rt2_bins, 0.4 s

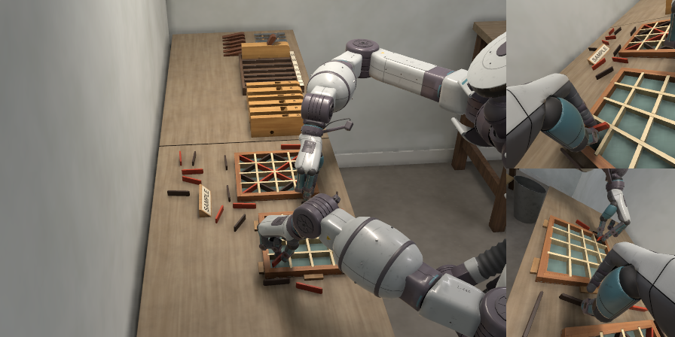R 655 -64 53, 3 7 -100, 43 90 8, 5, tips 22 40 153, 24 76 155, 8 54 93. L 767 185 46, -5 -15 -99, -81 58 -4, 0, tips 22 -43 153, 25 -64 155, 9 -55 83. Base. Camera 898 1373 1109, -5 -83 -55, -100 7 -2

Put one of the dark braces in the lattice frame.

0 128 128 128 128 128 128 245 128 128 128 128 128 128 128 128 128 130 130 125 138 117 130 255 128 128 128 128 128 128 128 128 128 128 128 128
